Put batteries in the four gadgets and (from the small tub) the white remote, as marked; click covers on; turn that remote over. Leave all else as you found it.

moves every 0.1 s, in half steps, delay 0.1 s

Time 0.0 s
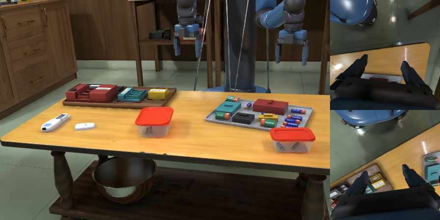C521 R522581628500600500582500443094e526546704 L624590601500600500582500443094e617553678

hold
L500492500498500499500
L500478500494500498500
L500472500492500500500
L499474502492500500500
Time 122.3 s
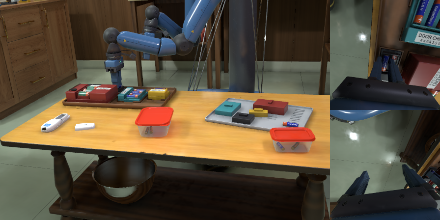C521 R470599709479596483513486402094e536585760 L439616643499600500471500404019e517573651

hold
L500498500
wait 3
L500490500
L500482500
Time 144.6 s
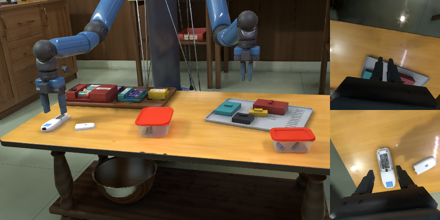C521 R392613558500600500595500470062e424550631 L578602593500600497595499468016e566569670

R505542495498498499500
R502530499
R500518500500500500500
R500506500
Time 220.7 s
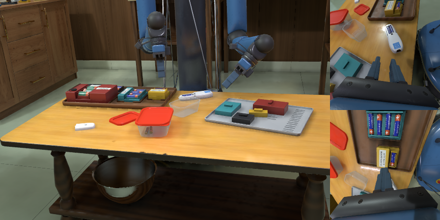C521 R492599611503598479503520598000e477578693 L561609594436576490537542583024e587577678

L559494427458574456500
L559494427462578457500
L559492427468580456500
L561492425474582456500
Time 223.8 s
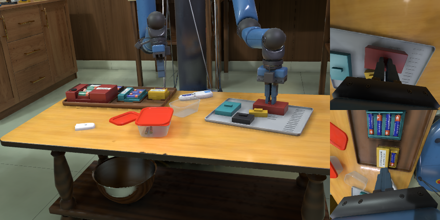C521 R492599611503598480503520598000e477578693 L592612555500600500585501448011e588558635

L500436500
L500426500
L500436500
L500454500
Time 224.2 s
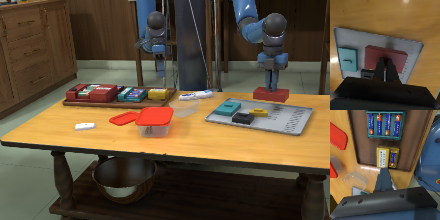C521 R492599611503598479503520598000e477578693 L592598555500600500585500448011e588557633

L500476500
hold
hold
hold
B500500494
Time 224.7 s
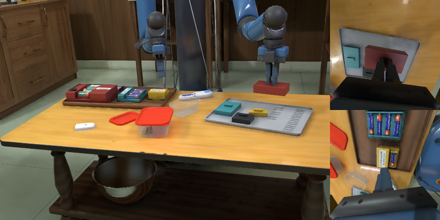C521 R492599611503598479503520598000e477578693 L592595555500600500585501448011e588556632

B499499484
B498498472
B497497461
B497496451
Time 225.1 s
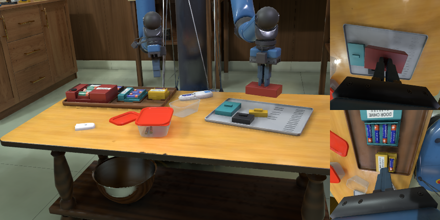C521 R484599615502598479511520597000e475578698 L579595551499600500581501441011e581556629

B497496443
B496496436
B495495430
B495495425
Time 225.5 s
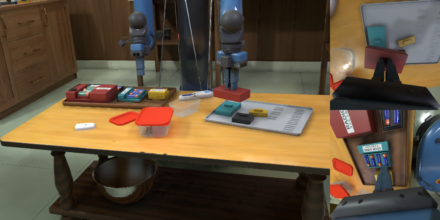C521 R461599630497598479532520593000e472578711 L540595547500600501566501425011e562556623

B495495423
B495495422
B496494424
B496495427
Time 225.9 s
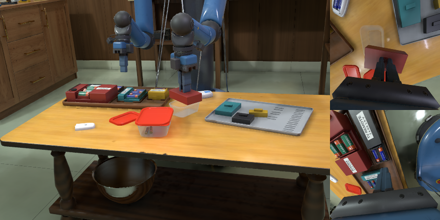C521 R444599649493598480551520584000e471578728 L503595551500600500549501413011e537556620

B496495432
B496496437
B496496445
B497497455
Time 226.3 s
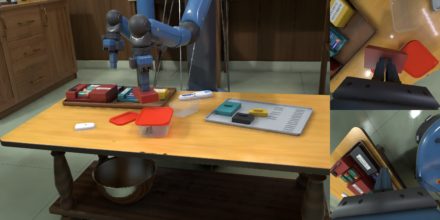C521 R431599669489598482566520572000e473578741 L471595561500600500531500405011e518556623

B498497465
B499498476
B499499487
hold
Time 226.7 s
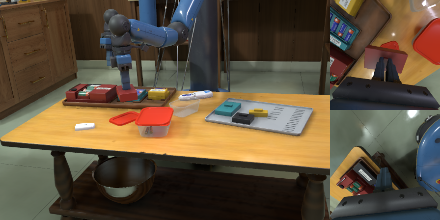C521 R427599678488598483571520567000e474578746 L458595567500600500524500403011e510556625

hold
hold
hold
hold
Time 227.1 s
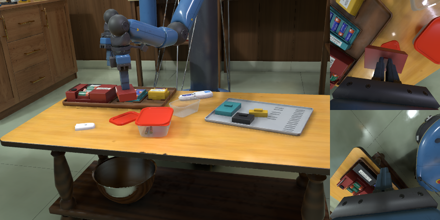C521 R427599678488598483571520567000e474578746 L458595567500600500524500403011e510556625

L479498523500506500500
L454498548500514500500
L432498571500522500500
L419498588500526500500
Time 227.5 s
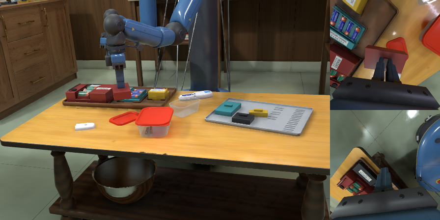C521 R427599678488598483571520567000e474578746 L447595579500600500512500401011e506556629

L413496595500528500500
L413494595500528500500
L413496593499528502500
L413500593499528502500
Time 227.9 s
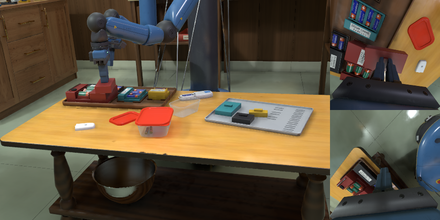C521 R427599678488598483571520567000e474578746 L430594597500600500493500400011e497554638

L414502591502528501500
L417504586502526501500
L439512565499520502500
L464518542499512502500
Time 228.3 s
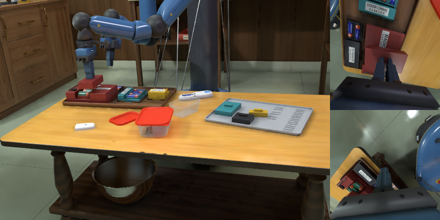C521 R427599678488598483571520567000e474578746 L413597617500600500473500404011e487549645

L485514519
hold
L500498500500500500500
hold
hold
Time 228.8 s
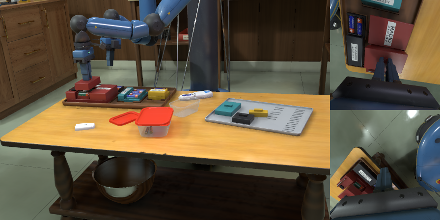C521 R427599678488598483571520567000e474578746 L411598618500600500472500404011e486548646

hold
L498510499
L498520499500502500500
L498520499
L500514500
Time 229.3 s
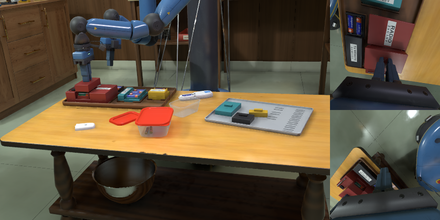C521 R427599678488598483571520567000e474578746 L411601618500600500471500404011e486548646

L500506500
hold
hold
L500514500
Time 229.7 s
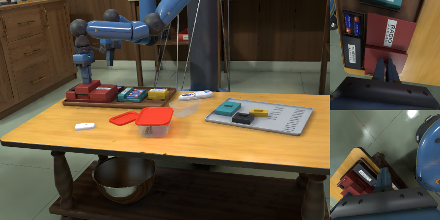C521 R427599678488598483571520567000e474578746 L411602618500600500471500404011e486548646

L500530500
L500534500
L500530500
L500526500
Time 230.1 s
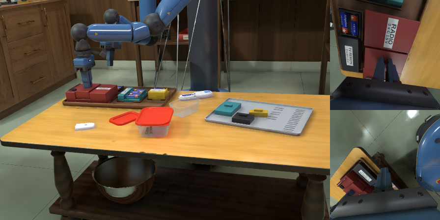C521 R427599678488598483571521567000e474578746 L411607618500600500471500404011e486548646

L500532500
L500534500
hold
hold
L500524500
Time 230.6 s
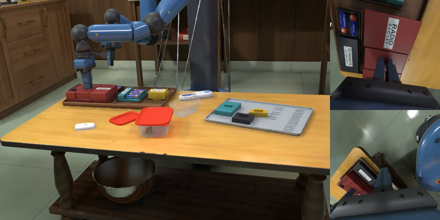C521 R428598678488598483571521567000e475578746 L411607618500600500471500404011e486547645

L500516500
L500508500
L500500500500500500510
L498498499500500500508
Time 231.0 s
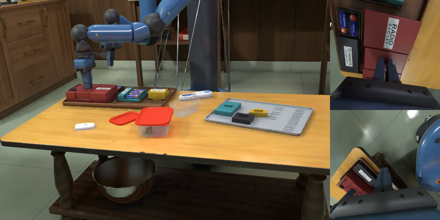C521 R427599678488598483571520567000e474578746 L411607618500600500471500404011e486548646

hold
hold
L502494501
L502468501
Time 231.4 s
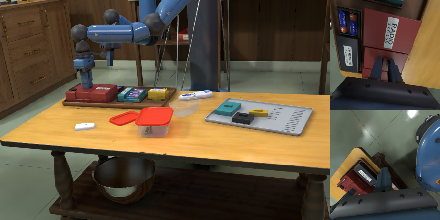C521 R427599678488598483571520567000e474578746 L411607618500600500471500404021e486548646

L510446494500496500503
L546456473500474500500
L589482453501452498500
L609500442501442498500
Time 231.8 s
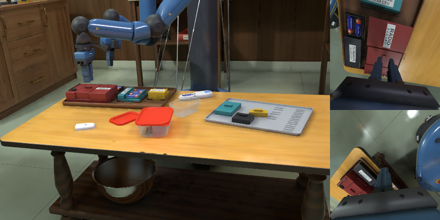C521 R427599678488598483571520567000e474578746 L418599614500600500484500401024e493554644

L613508439500438500500
L615510440500438500500
L613510441500438500500
L613510441499438502500
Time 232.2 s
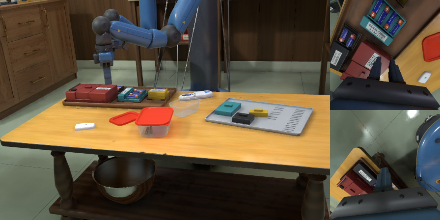C521 R427599678488598483571520567000e474578746 L442600601499600500529500404024e509564642

L613510439497438503500
L613508439497438505500
L611508441497438503500
L611510441498438501500
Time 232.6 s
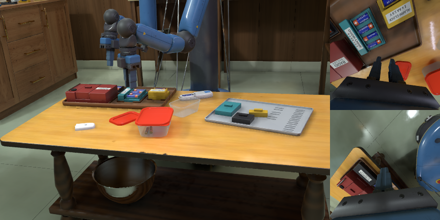C521 R427599678488598483571520567000e474578746 L467602588496600497570501428024e524570642

L611508441500438500500
L611508441500440500500
L611508441502440499500
L611508441502440499500
